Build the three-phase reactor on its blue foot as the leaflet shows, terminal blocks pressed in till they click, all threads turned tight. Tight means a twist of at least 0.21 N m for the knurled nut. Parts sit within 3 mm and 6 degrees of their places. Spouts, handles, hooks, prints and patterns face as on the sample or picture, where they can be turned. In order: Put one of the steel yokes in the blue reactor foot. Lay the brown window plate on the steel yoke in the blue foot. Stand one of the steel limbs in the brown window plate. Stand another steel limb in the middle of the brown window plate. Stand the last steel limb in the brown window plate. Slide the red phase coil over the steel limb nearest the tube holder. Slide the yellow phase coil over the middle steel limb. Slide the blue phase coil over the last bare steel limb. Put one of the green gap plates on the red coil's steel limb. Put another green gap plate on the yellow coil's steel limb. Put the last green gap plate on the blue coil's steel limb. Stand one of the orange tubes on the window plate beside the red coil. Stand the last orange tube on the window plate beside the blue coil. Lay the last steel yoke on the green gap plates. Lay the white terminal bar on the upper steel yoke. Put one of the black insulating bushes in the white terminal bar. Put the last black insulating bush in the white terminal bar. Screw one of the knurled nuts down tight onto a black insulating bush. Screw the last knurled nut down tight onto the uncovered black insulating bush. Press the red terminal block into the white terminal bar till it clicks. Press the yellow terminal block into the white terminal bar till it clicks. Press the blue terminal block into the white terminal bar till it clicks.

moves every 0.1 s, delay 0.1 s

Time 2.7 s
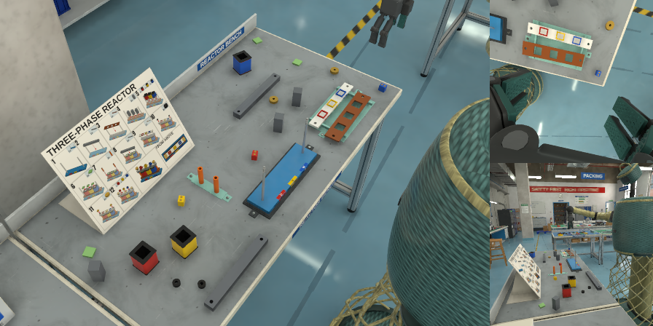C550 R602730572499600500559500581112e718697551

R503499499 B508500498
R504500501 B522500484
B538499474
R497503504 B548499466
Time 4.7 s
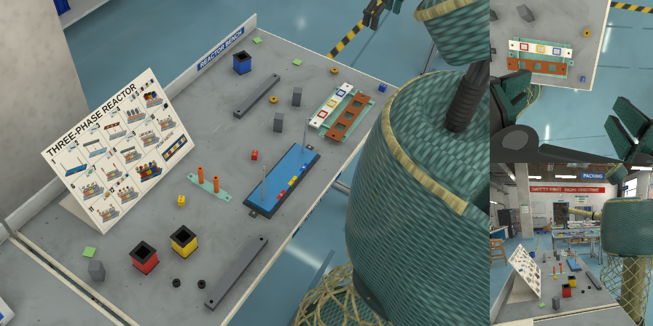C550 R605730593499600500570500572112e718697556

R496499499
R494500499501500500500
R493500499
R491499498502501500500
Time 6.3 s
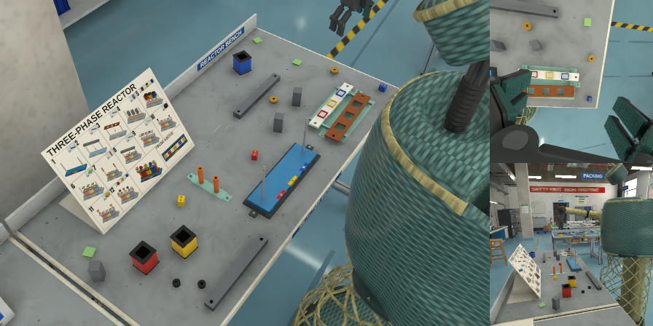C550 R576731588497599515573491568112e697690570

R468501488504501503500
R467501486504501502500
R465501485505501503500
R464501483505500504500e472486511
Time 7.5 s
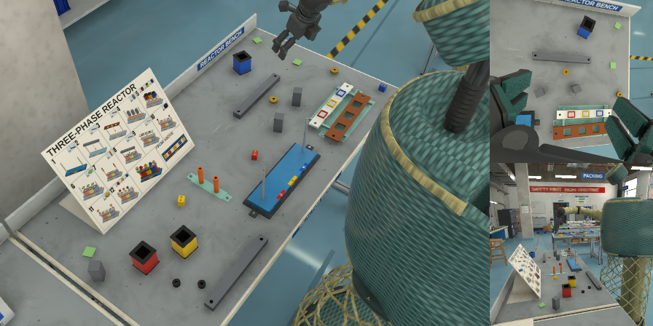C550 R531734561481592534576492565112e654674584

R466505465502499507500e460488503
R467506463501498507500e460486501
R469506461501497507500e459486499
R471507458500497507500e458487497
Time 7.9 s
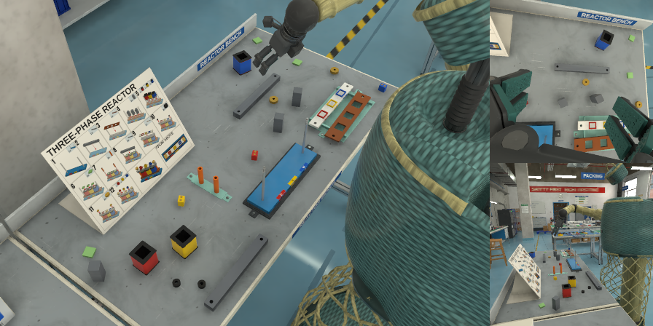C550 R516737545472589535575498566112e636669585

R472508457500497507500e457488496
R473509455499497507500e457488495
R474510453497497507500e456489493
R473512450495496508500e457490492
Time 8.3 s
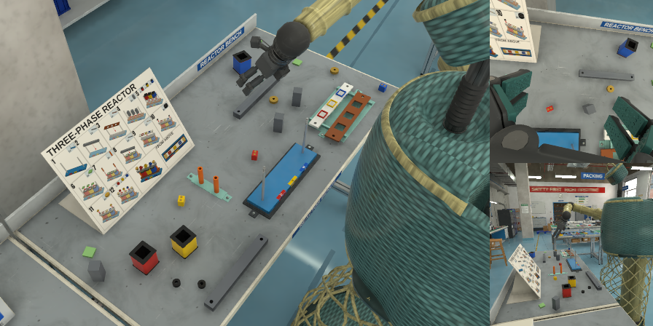C550 R505741526462586533572506569112e616663582

R471514445492494509500e458492491
R467516439487492511500e458495489
R462513438483490512500e462499490
R459506441482489513500e468502492
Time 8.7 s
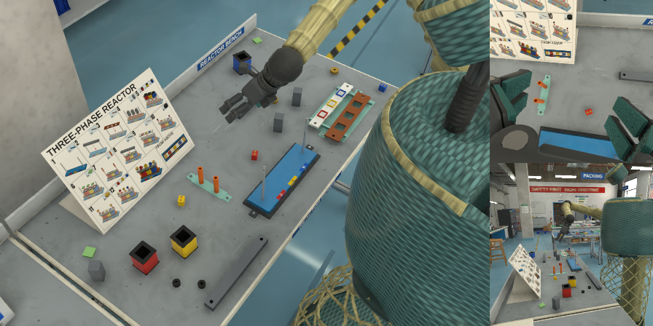C550 R490747500446583514562528573112e597660578

R460496445483487514500e474501492
R460486445484485516500e477497491
R461475443485483517500e476492488
R464467437487481518500e474489486
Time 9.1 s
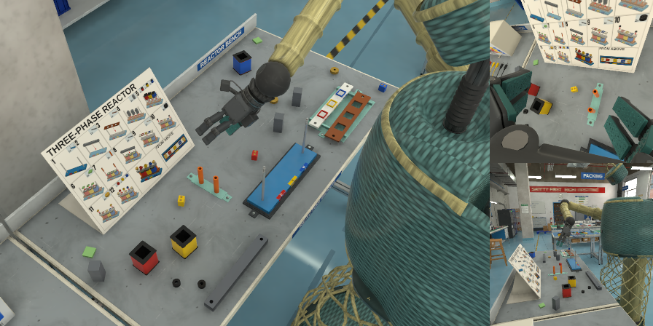C550 R473742475430569482537557574112e584658572

R471462434490479517500e473484482
R482464432492477515500e473482479
R492467434495476513500e475481479
R501472436497475510500e476482478
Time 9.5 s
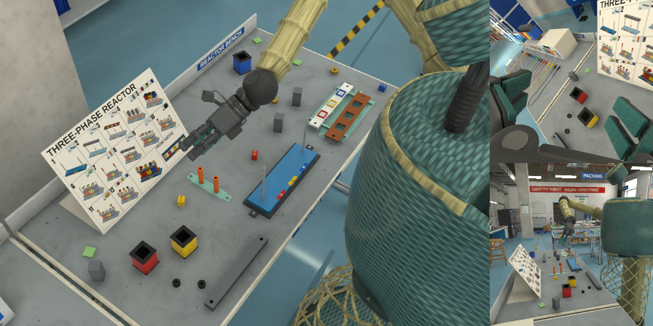C550 R465728446428550452500569572112e572649562

R508479439498475508500e477483477
R513486442500475505500e477483476
R518493447503475503500e478484475
R522498452504476501500e479485474
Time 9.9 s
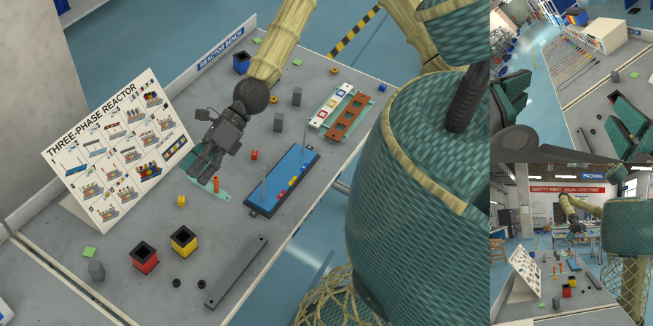C550 R470722421447546429469567567112e561641551

R525504459506477500500
R526508465509478499500
R527513471511479498500e482484472
R526516477512481497500e484487474
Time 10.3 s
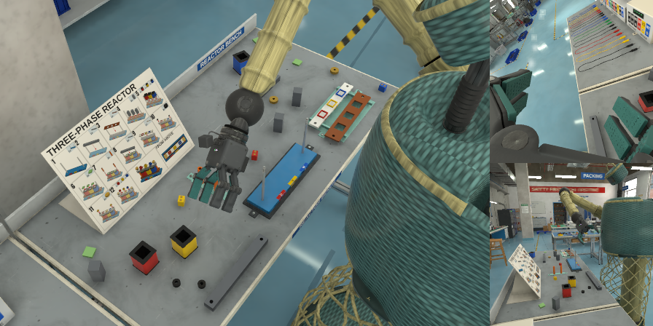C550 R482725405472556422449560561112e553633539

R523519484513483496500e484488473
R521520490514484496500e486487473
R519521494516486497500e487488473
R516521498516487498500e488489473
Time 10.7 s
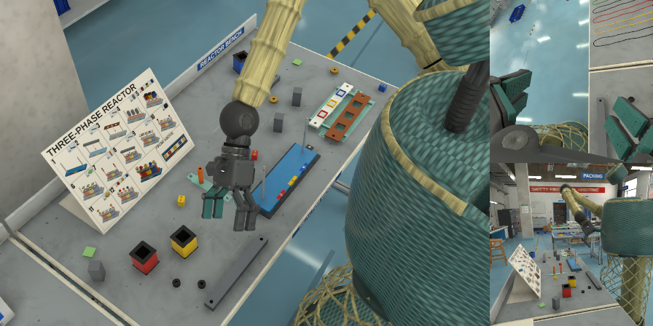C550 R491734400493573432437550560112e547628528

R513520502516489498500e488490473
R510519505517490498500e489490474
R508518507517491499500e490491475
R505516508516493500500e491492476
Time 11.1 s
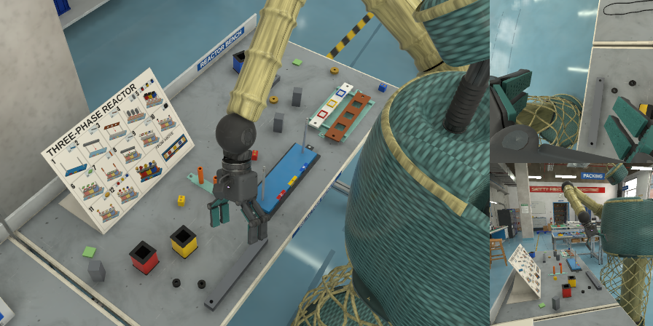C550 R496743402504587451429537560112e542625517

R503514510515494501500e492492477
R501513511515494501500e493493478
R499511511514495501500e494494479
R498509510513496502500e494495481
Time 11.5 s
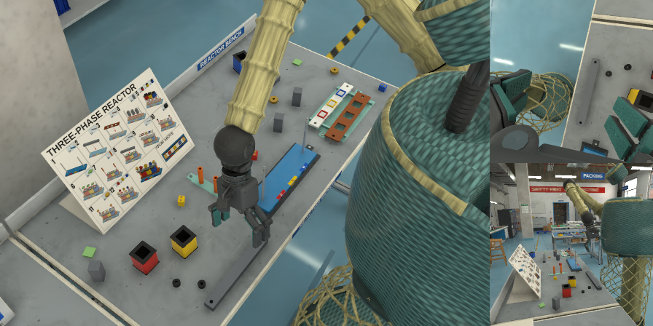C550 R496749407506596472423523560112e539622508

R497507509512497502500e495495482
R497506509511498502500e496495484
R496505509510498503500e496496485
R496504507509498503500e496497487
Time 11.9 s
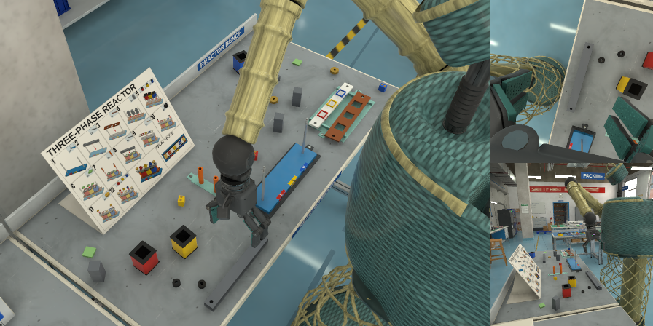C550 R495752411503599488420510559112e537620502

R496503506508498502500e497498488
R496502505506499502500e498498490
R497501504505499501500e498498492
R498501503504499501500e499498494
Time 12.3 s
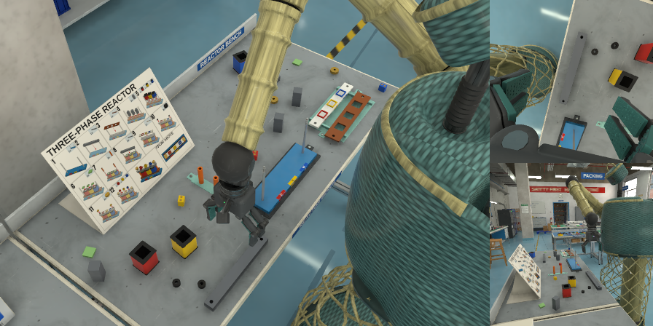C550 R493753413501600498419502558112e536620498

R499501502
R500500501501500501500
R500500501
hold
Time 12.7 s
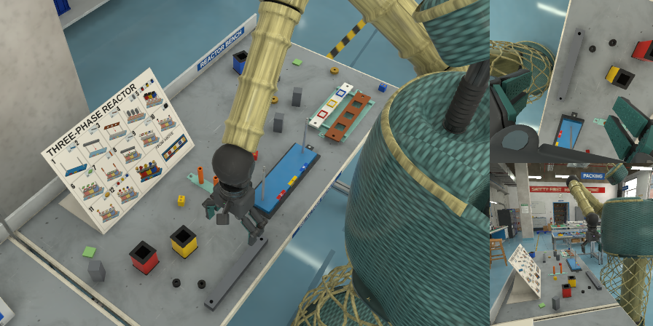C550 R493753414500600500419500558112e536619496

hold
R501510497500500499460
R502521494500500499460e487510490
R502535494500500500460e482515485
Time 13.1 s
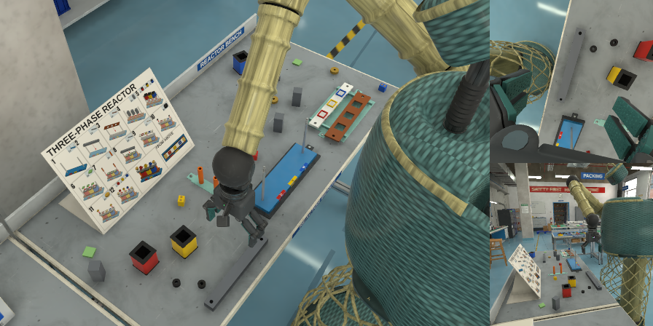C550 R494757413501600500419501558099e533621494

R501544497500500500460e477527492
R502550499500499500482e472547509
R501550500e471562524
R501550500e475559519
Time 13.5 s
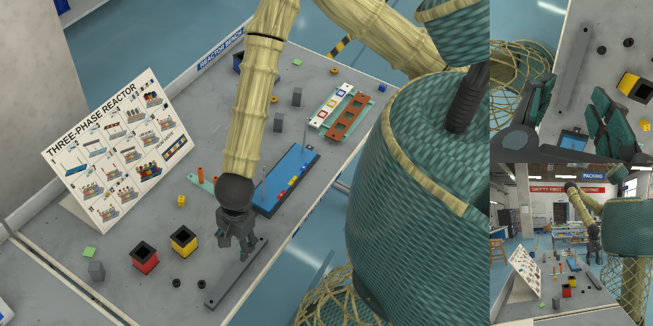C550 R494778412501600500418501557057e522640497

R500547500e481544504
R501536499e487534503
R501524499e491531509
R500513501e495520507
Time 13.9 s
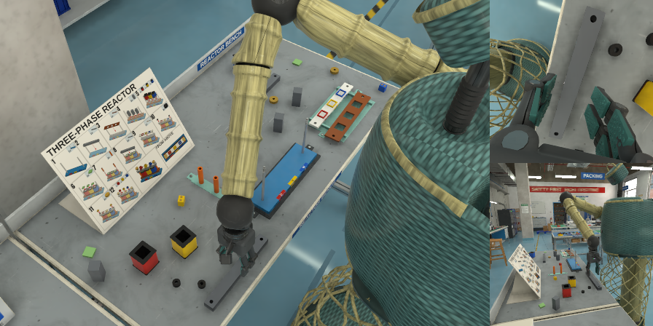C550 R494794411501600500418501557057e516657500

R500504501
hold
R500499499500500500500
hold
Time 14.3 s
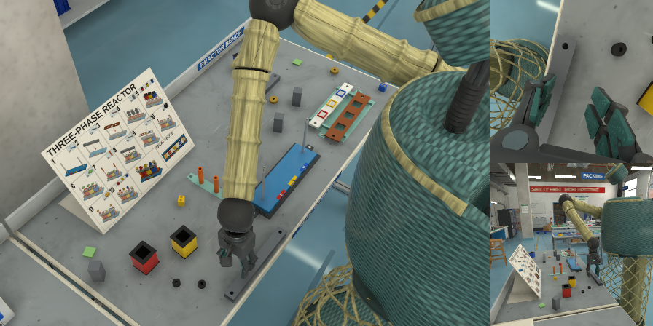C550 R494795411500600500418501558057e515659501

hold
R509499503e503506514
R518497507e506512525
R527496513e508505523
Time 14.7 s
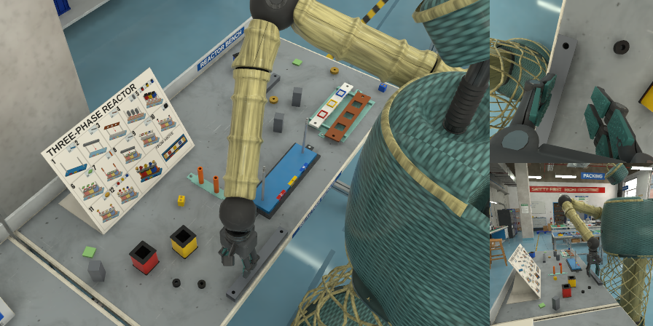C550 R497795413500600500418501558057e516662506

R532496515e509494517
R525500511
R514505505
R505504502
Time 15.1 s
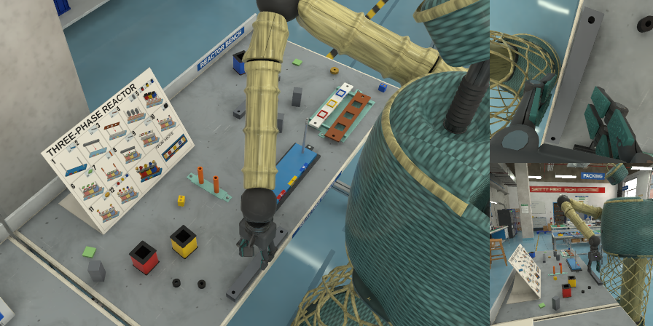C550 R508795418500600500418500558057e519660510

R502502501
hold
hold
R500506500
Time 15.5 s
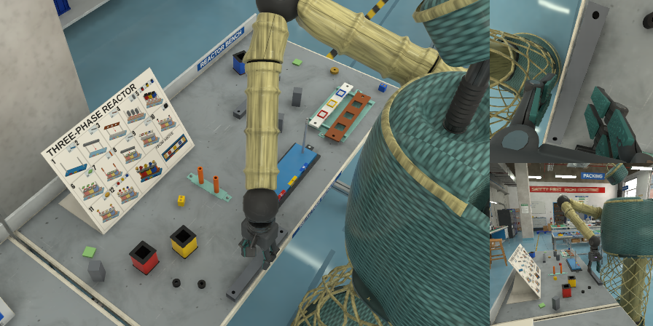C550 R508795418500600500418501558057e519660510

R500513499e496521506
R500518499e496535514
R500519500e496529508
R500516501e497516502
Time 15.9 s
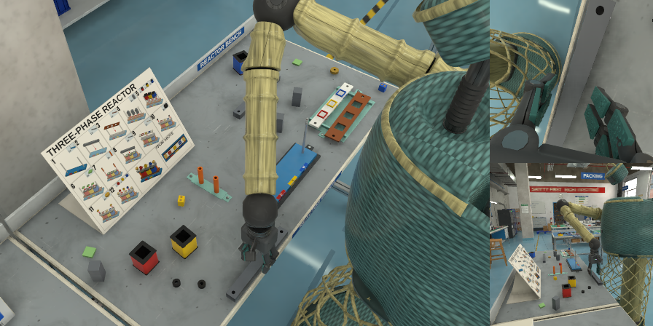C550 R508802418501600500418501558057e517671513

R500510499
R500505499
hold
hold
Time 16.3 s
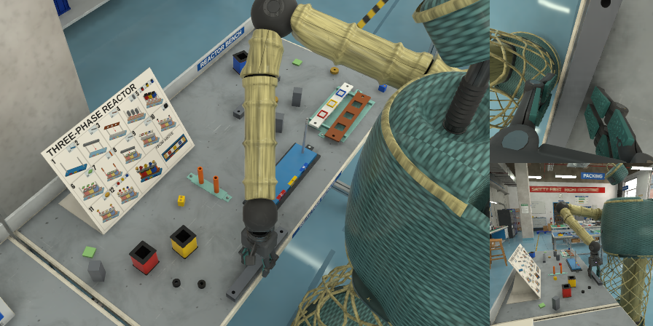C550 R508805418501600500418501558057e516673513

R500500500500501500460
R500500500500501500460
R500500500500500500462
hold
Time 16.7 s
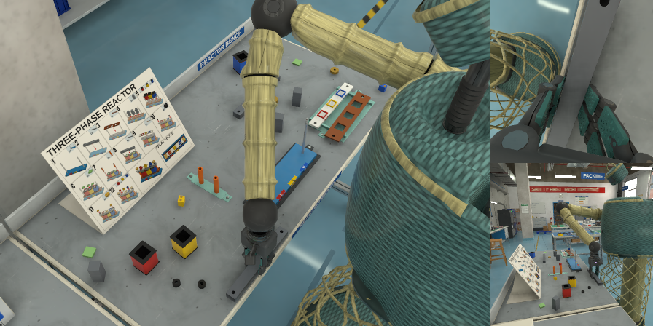C550 R508805418501600500419501558030e516673513

hold
hold
R500487500
R500473501e508481508
R501456504e514471512
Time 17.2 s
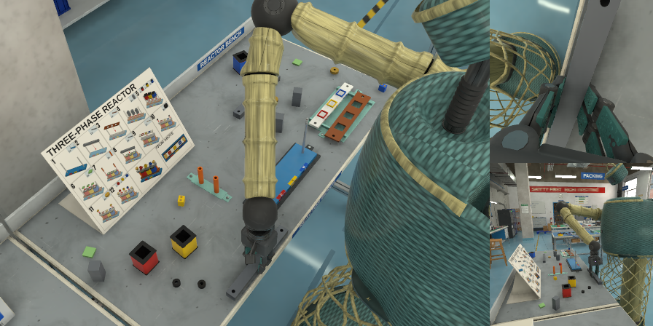C550 R508801418501600500419501558030e518670514

R503443508e521463518
R504440515e527461523
R506445522e532464529
R508452531e537468534
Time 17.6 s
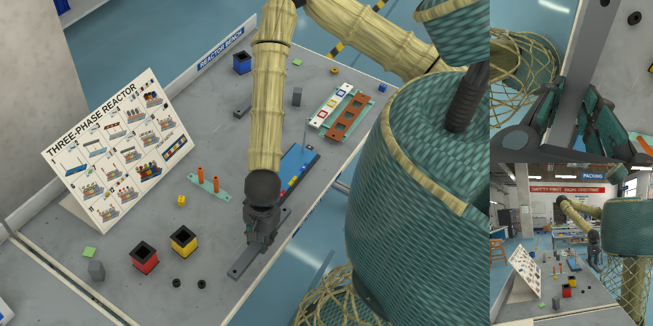C550 R510778425501600500418500558030e529654524

R510457537e541473536
R511464543e546476541
R513470547e549481541
R514476551e552486541
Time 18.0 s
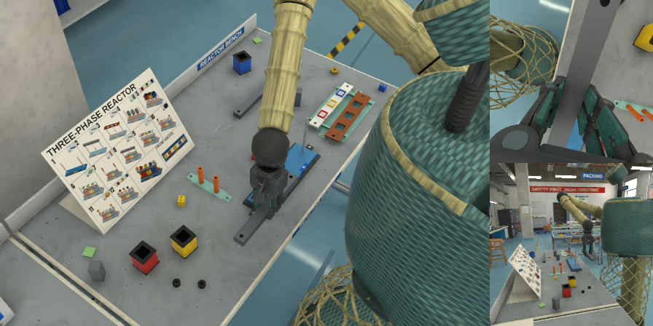C550 R515763443500600499418501558030e548644541

R514481552e553490539
R514483553e556491537
R514483552e557494534
R515484553501500500500e560496533
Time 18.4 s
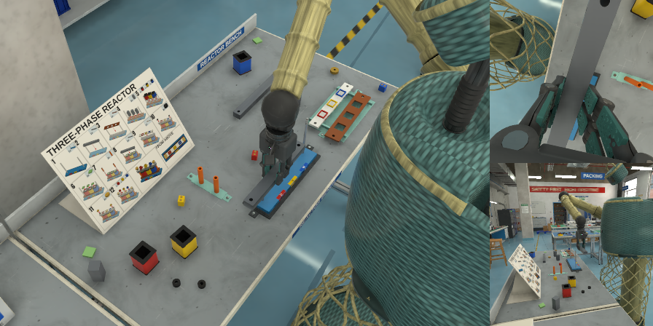C550 R521757465500600499418501558030e571642558

R515486553
R514490553
R513495550e555508524
R510504535e535512517
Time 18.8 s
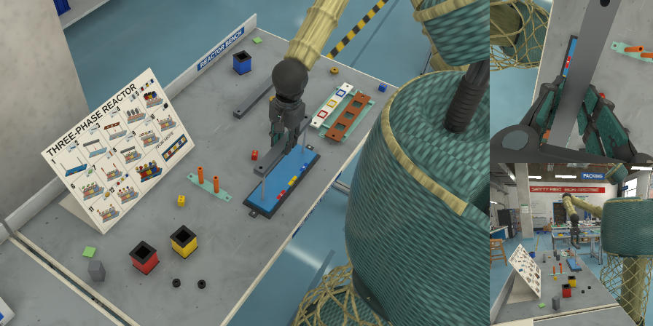C550 R527754488500600500418500557030e596643570

R506511519e514510508
R501508506e502505502
hold
hold
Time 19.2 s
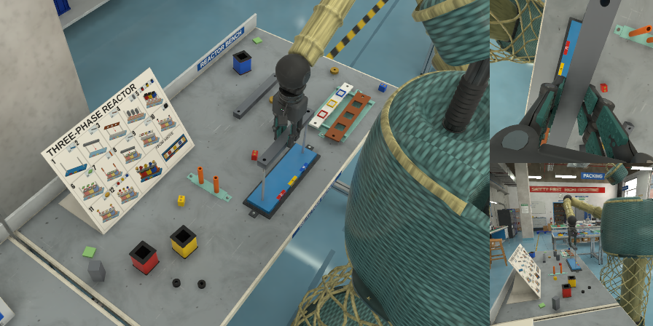C550 R528758493500600500418500558030e600646573

hold
hold
R500498500
R501500499
